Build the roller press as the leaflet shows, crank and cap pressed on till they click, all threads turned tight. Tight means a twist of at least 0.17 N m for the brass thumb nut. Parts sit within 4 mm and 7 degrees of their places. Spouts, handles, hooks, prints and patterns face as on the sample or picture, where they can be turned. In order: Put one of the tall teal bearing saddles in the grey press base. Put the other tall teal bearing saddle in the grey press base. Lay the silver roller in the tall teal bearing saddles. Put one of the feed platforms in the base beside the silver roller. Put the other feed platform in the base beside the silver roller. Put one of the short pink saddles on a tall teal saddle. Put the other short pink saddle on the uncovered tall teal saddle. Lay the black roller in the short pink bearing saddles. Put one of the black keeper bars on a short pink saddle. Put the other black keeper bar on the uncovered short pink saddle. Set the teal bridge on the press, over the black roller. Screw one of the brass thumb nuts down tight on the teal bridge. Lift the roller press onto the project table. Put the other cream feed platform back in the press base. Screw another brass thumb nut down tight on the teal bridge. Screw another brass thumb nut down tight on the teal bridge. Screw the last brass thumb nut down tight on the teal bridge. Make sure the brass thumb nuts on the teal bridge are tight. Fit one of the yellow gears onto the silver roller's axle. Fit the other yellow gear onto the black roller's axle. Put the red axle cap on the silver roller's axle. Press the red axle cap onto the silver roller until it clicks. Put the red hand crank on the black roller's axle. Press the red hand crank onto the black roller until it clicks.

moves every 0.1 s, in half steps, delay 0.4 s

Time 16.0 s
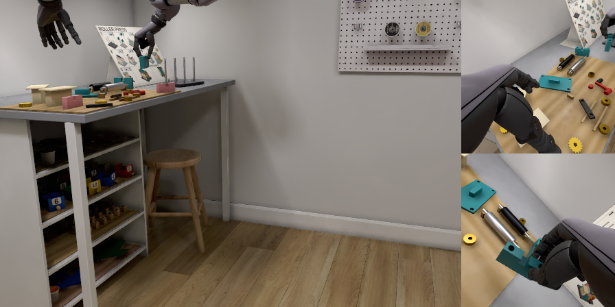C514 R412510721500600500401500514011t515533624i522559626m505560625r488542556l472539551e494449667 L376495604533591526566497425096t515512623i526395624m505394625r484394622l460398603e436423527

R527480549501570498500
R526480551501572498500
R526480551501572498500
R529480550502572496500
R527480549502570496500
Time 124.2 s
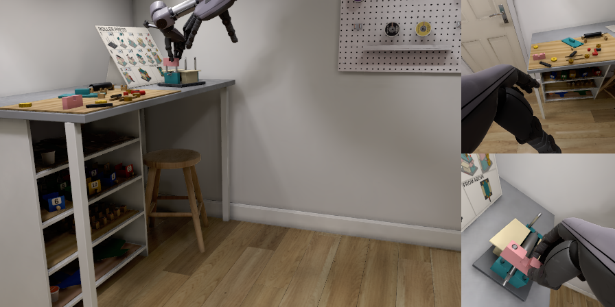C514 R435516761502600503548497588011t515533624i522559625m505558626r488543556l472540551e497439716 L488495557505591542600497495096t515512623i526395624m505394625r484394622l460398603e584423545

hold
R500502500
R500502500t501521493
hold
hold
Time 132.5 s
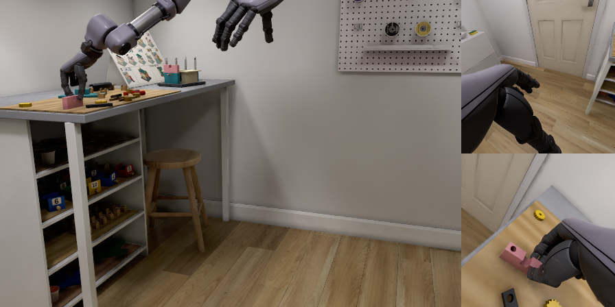C514 R380536595500600500404500528013t515532625i522560626m505561626r489540566l473538560e468449620 L507495488483591539589497545096t515512623i526395624m505394625r484394622l460398603e597423526

R482446522500526500500r500500497l500500498
R469434540500552500500r500501497l500500498
R465434549500562500500
R463434553500566500500r500501498l500501498
R463436553500566500500
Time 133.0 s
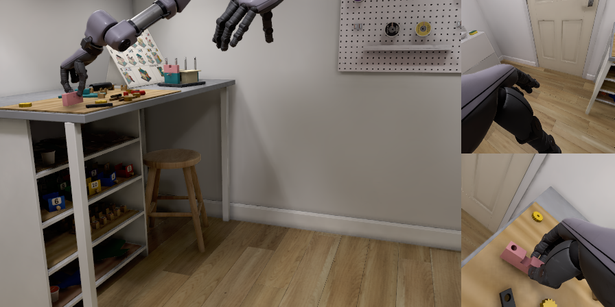C514 R380532595500600500404500529011t515534624i522561625m505561625r489540561l473538556e469448622 L508495488483591539589497545096t515512623i526395624m505394625r484394622l460398603e597423526

R461434552500566500500r500501498l500501498
R465440549503562499500
R468446542503554499500
R474458534501544498500r500501499l500501499
R479468530500536500500
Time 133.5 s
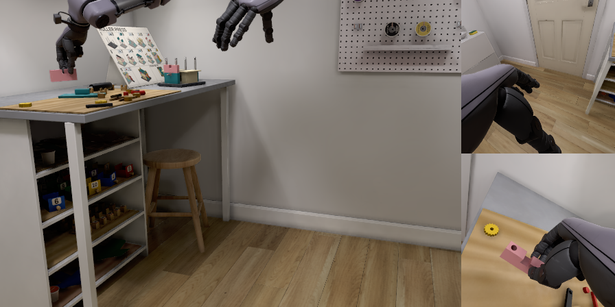C514 R371515608500600499433501574011t515535624i522561625m505561625r488541557l473539553e458445628 L508495488483591539589497545096t515512623i526395624m505394625r484394622l460398603e597423526

R485484522500526500500
R491494513500518500500
R495498506503508499500
hold
R500500500500500500500
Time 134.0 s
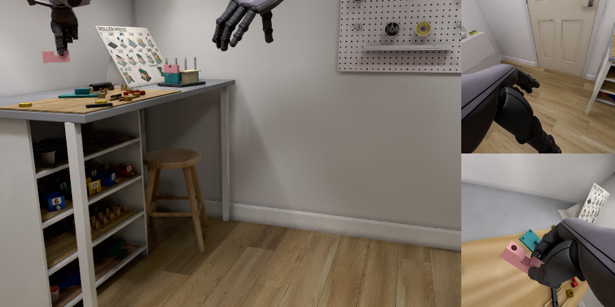C514 R363502618500600499472501596011t515535624i522561625m505561625r488543555l472540551e443440632 L507495488483591539589497545096t515512623i526395624m505394625r484394622l460398603e597423526

hold
R500500500
B499499499
B498495494
B496488484
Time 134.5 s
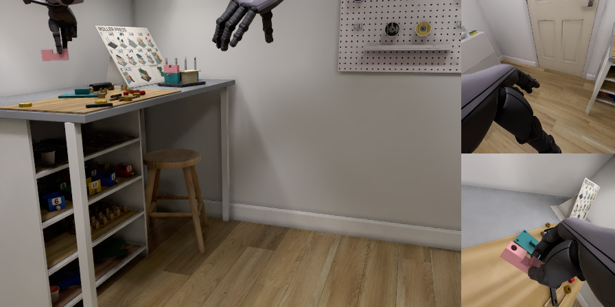C514 R362502620500600500480500598011t515535624i522561625m505561625r488543555l472540551e440440631 L507495488483591539589497545096t515512623i526395624m505394625r484394622l460398603e597423526

B493479472
B490470461
B487463451
B485457443
B482451435
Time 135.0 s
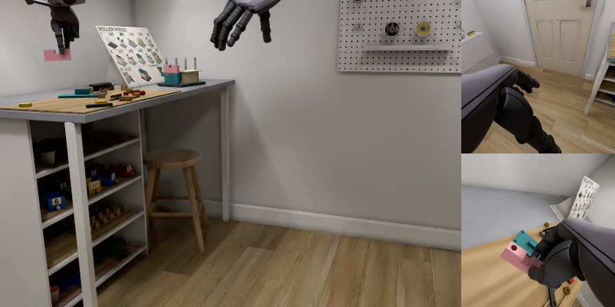C514 R363502625500600500482500598011t515535624i522561625m505561625r488543555l472540551e441440635 L505495489484591539590497543096t515512623i526395624m505394625r484394622l460398603e596423526

B480446429
B478443424
B477442421
B477441420
B478443424
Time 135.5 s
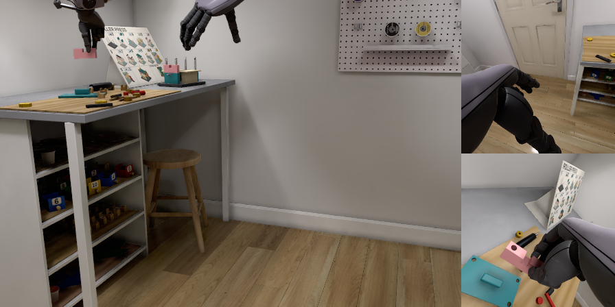C514 R373502673500600500501500600011t515535624i522561625m505561625r488543555l472540551e452439667 L487495512492591541597497525096t515512623i526395624m505394625r484394622l460398603e583423530

B479444424
B480447429
B482453437
Rm500490495 B485459444
B488465453
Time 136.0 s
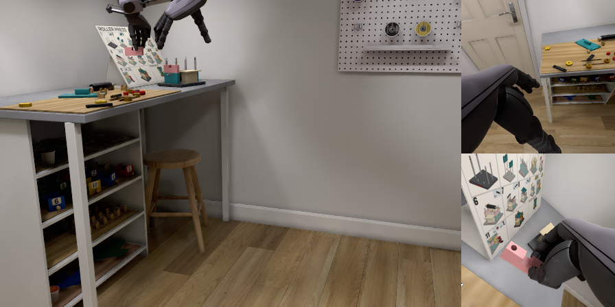C514 R405502738500600500530501595011t515535624i522561625m505561625r488543555l472540551e479439710 L469495551504591542600497496096t515512623i526395624m505394625r484394622l460398603e566423542

B491473465
B493481475
B497491487
hold
hold
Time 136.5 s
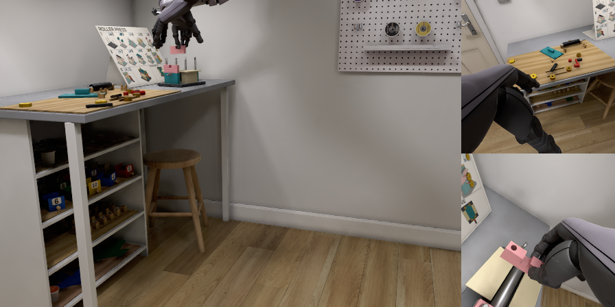C514 R443501781500600500551500586011t515534624i522561625m505561625r488543555l472540551e509439737 L463495585514591540596497474096t515512623i526395624m505394625r484394622l460398603e555423554

hold
hold
hold
R504506500
R510514498
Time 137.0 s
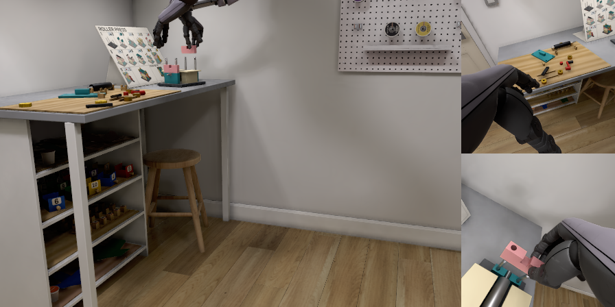C514 R452502789500600500555500584011t515534624i522561625m505560625r488543555l472540551e516439742 L463495592515591539595497469096t515512623i526395624m505394625r484394622l460398603e553423556

hold
hold
hold
R502500501
hold
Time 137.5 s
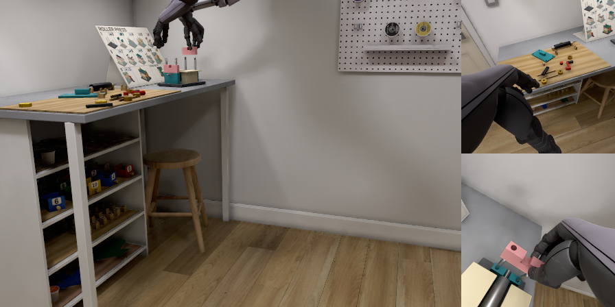C514 R454503789500600500555500584011t515534624i522561625m505560625r488543555l472540551e517440742 L463495592515591539595497469096t515512623i526395624m505394625r484394622l460398603e553423556

R500504500502498501500
R500508500505498503500
R501512498505498503500
R503512499
R500510500
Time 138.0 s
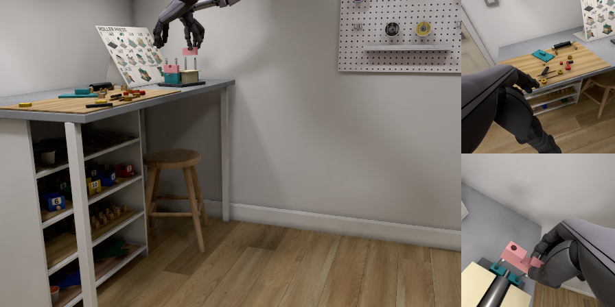C514 R454503789500600500555500584011t515534624i522561625m505560625r488543555l472540551e517440741 L463495592515591539595497469096t515512623i526395624m505394625r484394622l460398603e553423556

R500512500
R500512500
R500510500
R500510500
R500510500
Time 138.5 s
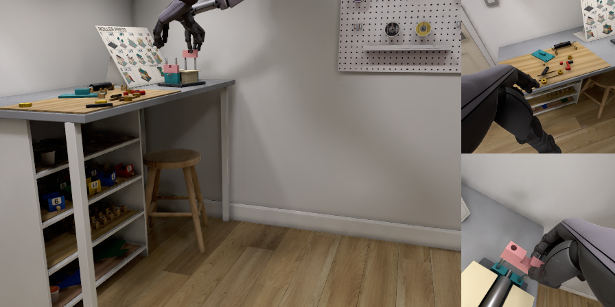C514 R454507789498600503553499584011t515534624i522561625m505560625r488543555l472540551e517441739 L463495592515591539595497469096t515512623i526395624m505394625r484394622l460398603e553423556

R500510500
R500508500
R500506500
hold
hold
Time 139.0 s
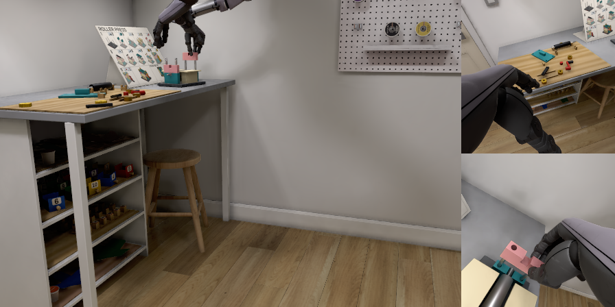C514 R454510789498600503553498584011t515534624i522561625m505560625r488543555l472540551e516442737 L463495592515591539595497469096t515512623i526395624m505394625r484394622l460398603e553423556

Rt502520493i499488496m500491497
hold
hold
hold
R498500499
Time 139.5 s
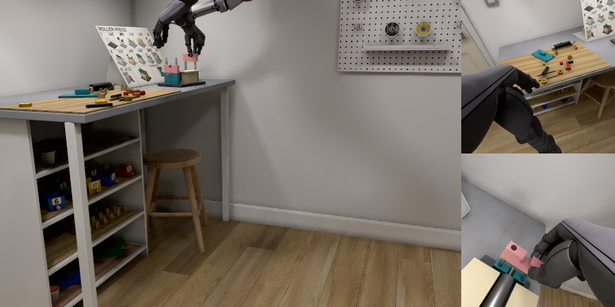C514 R454511789498600503554499584011t515534624i522561625m505560625r488543555l472540551e516443737 L463495592515591539595497469096t515512623i526395624m505394625r484394622l460398603e553423556

hold
hold
R500500500
R500508500
R500520500
R501532498
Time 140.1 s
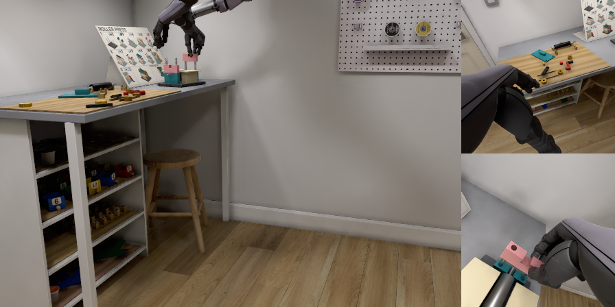C514 R454511789498600503554498584011t515534624i522561625m505560625r488543555l472540551e516443737 L463495592515591539595497469096t515512623i526395624m505394625r484394622l460398603e553423556

R500540500
R500536500
R500528500
R500518500
R500510500
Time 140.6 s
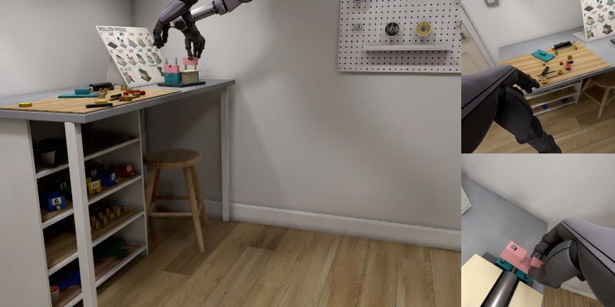C514 R454516789498600503554499584011t515534624i522561625m505560625r488543555l472540551e514444735 L463495592515591539595497469096t515512623i526395624m505394625r484394622l460398603e553423556

R500504500
R500502500
hold
hold
R500500500t502515495i499491497m500493497
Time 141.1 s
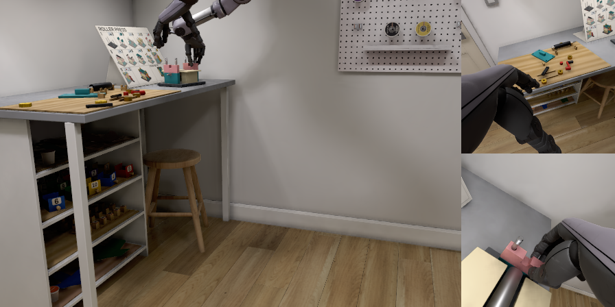C514 R454522789498600503554499584011t515534624i522561625m505560625r488543555l472540551e511446732 L463495592515591539595497469096t515512623i526395624m505394625r484394622l460398603e553423556

Rt501505499i500497499m500498499
Rt500499500i500501500m500501500
hold
Ri500501500m500501500
Rt500499500m500501500
Rt500497500i500503500m500503500
Rt500493500i501506500m500506500r500499503l500499502
Rt500491500i501509500m500508500r500497506l500498505
Ri501506500r500498507l501498505
Rr500499506l500499505
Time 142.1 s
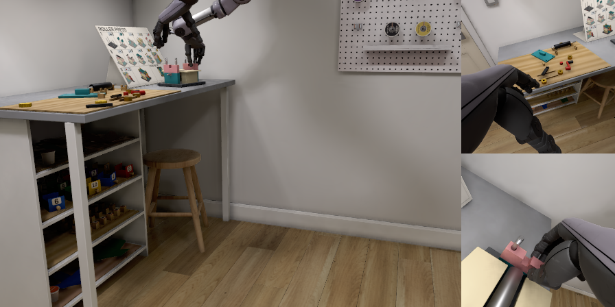C514 R454522789498600503554499584016t515532625i522563626m505563625r488543555l472540551e511446732 L463495592515591539595497469096t515512623i526395624m505394625r484394622l460398603e553423556

Rr500500504
Rr500500503l500500502
hold
Rl500500501
hold
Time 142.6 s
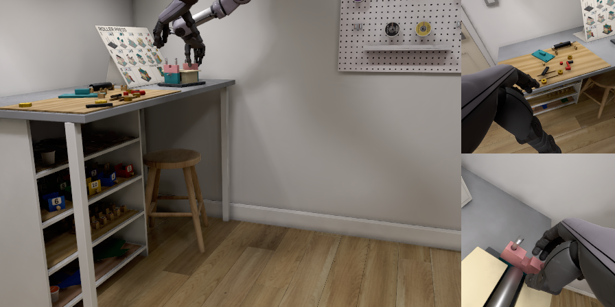C514 R454522789498600503554499584033t515523625i523571626m505571625r489541563l473538557e511446732 L463495592515591539595497469096t515512623i526395624m505394625r484394622l460398603e553423556

R500496500t500499500i500501500m500501500
R500476500t500497500i500503500m500504500
R500454500
R501434498498498499500i500502500m500502500
R503424495495492497500
R503440490485474486500t500499500
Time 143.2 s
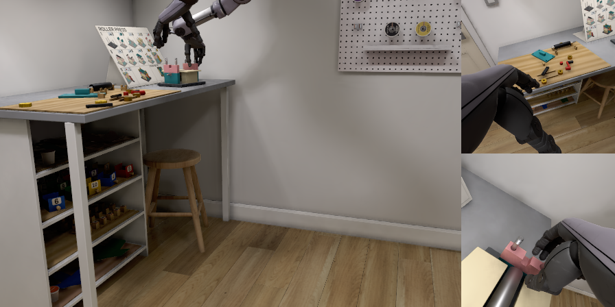C514 R454521788498600503554499584035t515522625i523572626m505572626r489541566l473538559e511446732 L463495592515591539595497469096t515512623i526395624m505394625r484394622l460398603e553423556

R503464484472456475500
R503482479465446472500
R505490480465446472500
R504492478466444474500
R505494476468442475500
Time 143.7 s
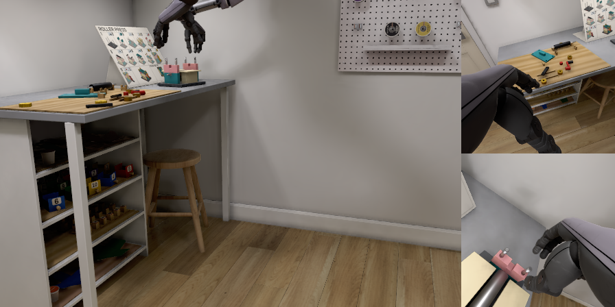C514 R455505787505600496542502591040t515519625i523575626m505575626r489541566l473538559e518441740 L463495592515591539595497469096t515512623i526395624m505394625r484394622l460398603e553423556

R507496477467442477500
R505496476468444480500
R503496475469442480500
R504498473469440480500
R504498473469440482500
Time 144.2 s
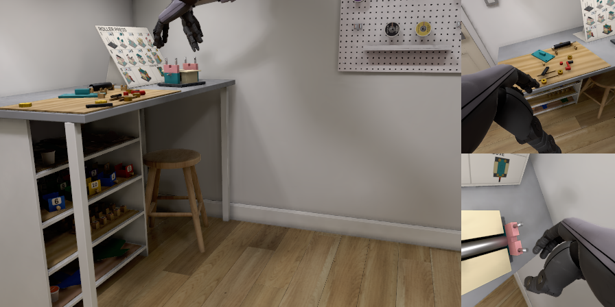C514 R458502780538590477495527596041t515519625i523575626m505575626r489541566l473538559e519436746 L463495592515591539595497469096t515512623i526395624m505394625r484394622l460398603e553423556

R506498474470438485500
R509500473469438487500
R510502471469438487500
R507502472470438488500
R508500470471438490500
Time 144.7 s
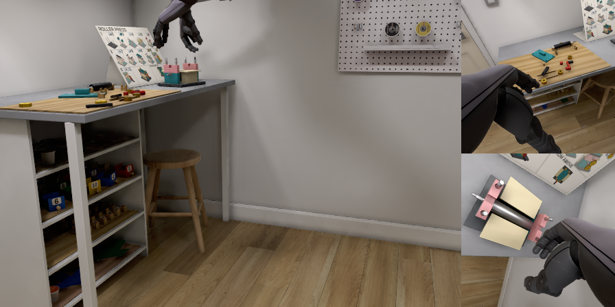C514 R460501773565574482455556570041t515519625i523575626m505575626r489541566l473538559e519435747 L463495592515591539595497469096t515512623i526395624m505394625r484394622l460398603e553423556

R510500471470438492500
R511500472470436492500
R510502471471438495500
R510502471470438497500
R513502473470438497500
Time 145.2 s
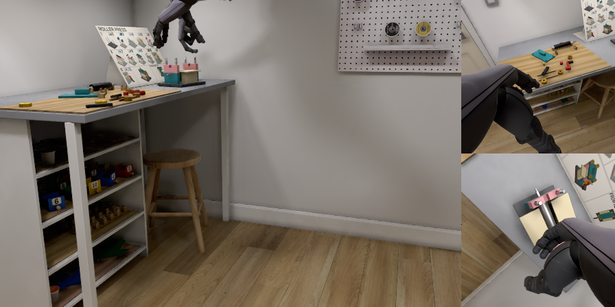C514 R463501766576564505436574518041t515519625i523575626m505575626r489541566l473538559e519436745 L463495592515591539595497469096t515512623i526395624m505394625r484394622l460398603e553423556

R513502473471436499500
R513506473473438500500
R513508473470436501500
R515508474470436501500
R513506478471438504500
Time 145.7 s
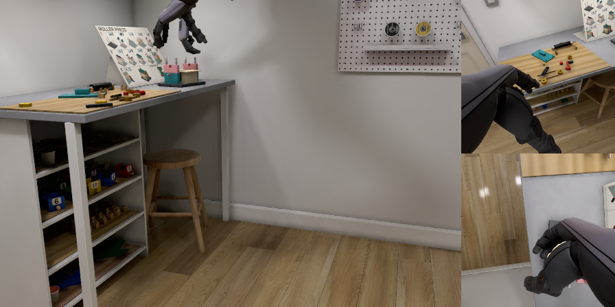C514 R466501760568566531446574461041t515519625i523575626m505575626r489541566l473538559e522437744 L463495592515591539595497469096t515512623i526395624m505394625r484394622l460398603e553423556

R514508476471436506500
R516508477471436506500
R515508478471438508500
R514508480471438510500
R516508481471440510500
